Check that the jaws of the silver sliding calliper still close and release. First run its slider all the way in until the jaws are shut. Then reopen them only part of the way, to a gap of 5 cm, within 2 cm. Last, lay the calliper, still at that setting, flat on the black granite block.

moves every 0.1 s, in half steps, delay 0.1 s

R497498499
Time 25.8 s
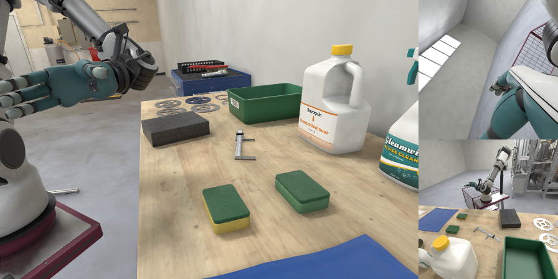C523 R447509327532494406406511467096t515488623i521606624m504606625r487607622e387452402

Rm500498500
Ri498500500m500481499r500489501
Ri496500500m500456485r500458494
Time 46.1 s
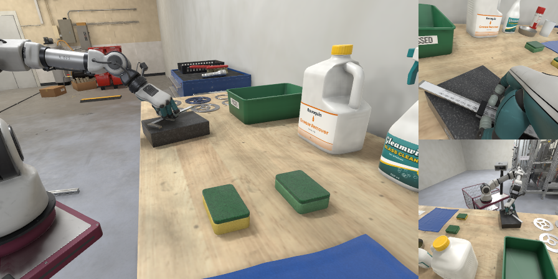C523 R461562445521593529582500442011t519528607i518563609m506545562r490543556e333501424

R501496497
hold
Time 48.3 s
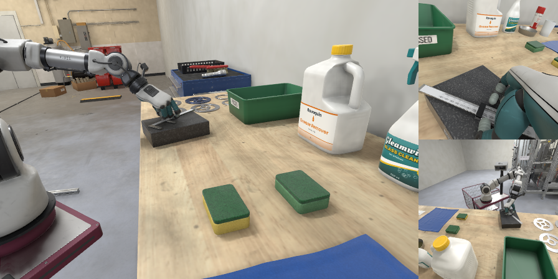C523 R461561445521593529582500442019t519523607i517569609m506545563r490543556e333501424

R499426498t497491505i499510504m500500506r500499505
R499410498t498496502m500500506r500499506
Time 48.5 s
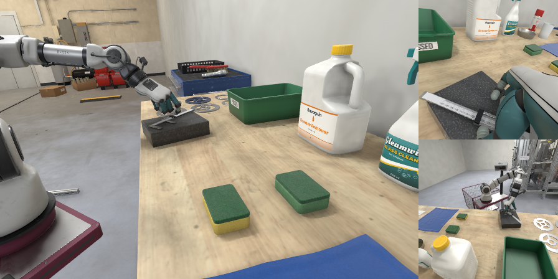C523 R461555445521593529582500442034t516514611i515582613m506544567r490541560e333499423

R499410498m500499505
R499424498m500499504
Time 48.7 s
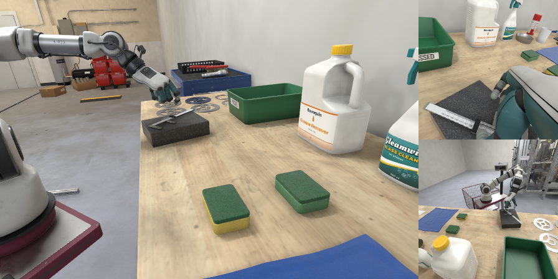C523 R461545445521593529582500442037t515511612i515582613m506544571r490540563e333496421

R499450498
R499472498r500500501
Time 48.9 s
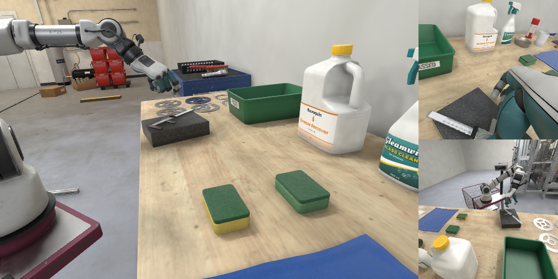C523 R461538445521593529582500442036t515511612i516582614m506543573r490540565e333493420

hold
hold
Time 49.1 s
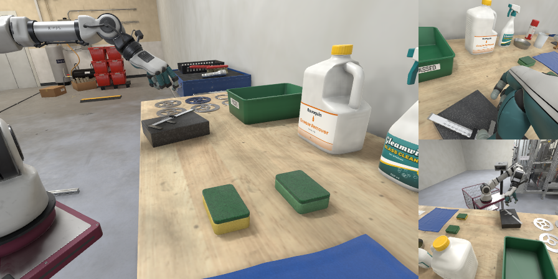C523 R461536445521593529582500442037t515511612i516582614m506543574r490540566e333492419

hold
hold
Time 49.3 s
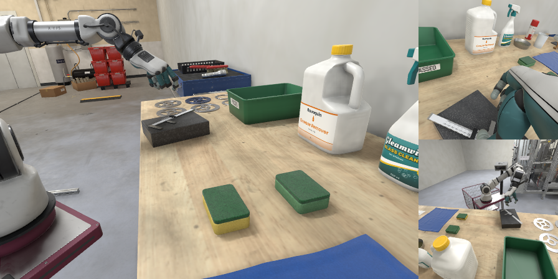C523 R461536445521593529582500442037t515511612i516582614m506544574r490540566e333492419

hold
hold
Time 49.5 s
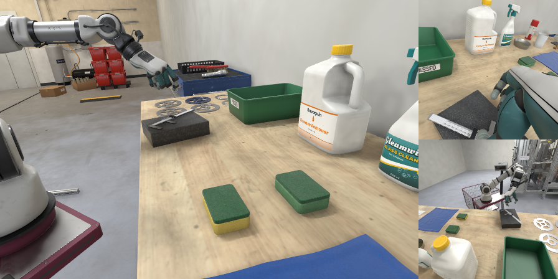C523 R461536445521593529582500442037t515511612i516582614m506544574r490540566e333492419

hold
hold
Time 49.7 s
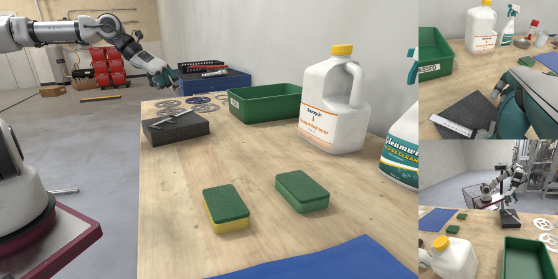C523 R461536445521593529582500442037t515511612i516582614m506544574r490540566e333492419

hold
hold
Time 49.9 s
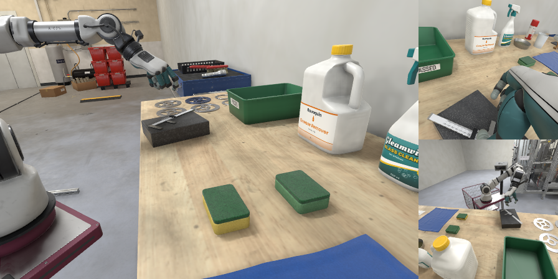C523 R461536445521593529582500442037t515511612i516582614m506544574r490540566e333492419

done
